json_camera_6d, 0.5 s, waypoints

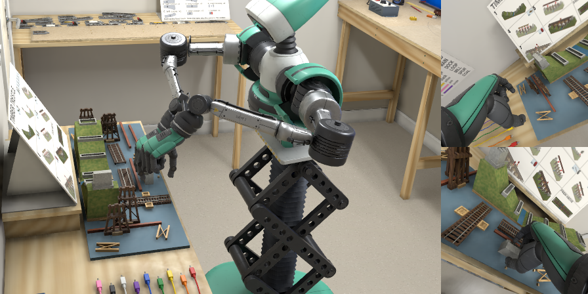R -224 73 1877, -6 89 45, -96 8 -27, 23, tips 15 21 124, 15 73 125, 6 43 75, -10 40 66, -22 39 60. L -164 70 1550, -6 88 46, 96 -8 28, 37, tips 15 -11 124, 15 -82 125, 6 -44 74, -10 -41 65, -21 -39 60. Base. Camera 981, 6 -89 -46
{"right": {"position": [-0.224, 0.073, 1.877], "rotation": [0.278, 0.450, -0.849, -0.959, 0.076, -0.274], "gripper": 0.023, "thumb": [0.015, 0.021, 0.124], "index": [0.015, 0.073, 0.125], "middle": [0.006, 0.043, 0.075], "ring": [-0.010, 0.040, 0.066], "little": [-0.022, 0.039, 0.060]}, "left": {"position": [-0.164, 0.070, 1.550], "rotation": [-0.286, -0.459, 0.841, 0.956, -0.080, 0.282], "gripper": 0.037, "thumb": [0.015, -0.011, 0.124], "index": [0.015, -0.082, 0.125], "middle": [0.006, -0.044, 0.074], "ring": [-0.010, -0.041, 0.065], "little": [-0.021, -0.039, 0.060]}, "base": [0.000, 0.000, 0.000]}

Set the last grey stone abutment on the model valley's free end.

{"right": {"position": [-0.225, 0.075, 1.878], "rotation": [0.278, 0.450, -0.848, -0.959, 0.075, -0.275], "gripper": 0.014, "thumb": [0.015, 0.030, 0.124], "index": [0.015, 0.065, 0.125], "middle": [0.006, 0.044, 0.074], "ring": [-0.010, 0.040, 0.066], "little": [-0.021, 0.039, 0.060]}, "left": {"position": [-0.164, 0.070, 1.550], "rotation": [-0.286, -0.459, 0.841, 0.956, -0.080, 0.282], "gripper": 0.038, "thumb": [0.015, -0.011, 0.125], "index": [0.015, -0.083, 0.125], "middle": [0.006, -0.044, 0.074], "ring": [-0.010, -0.041, 0.065], "little": [-0.021, -0.039, 0.059]}, "base": [0.000, 0.000, 0.000]}
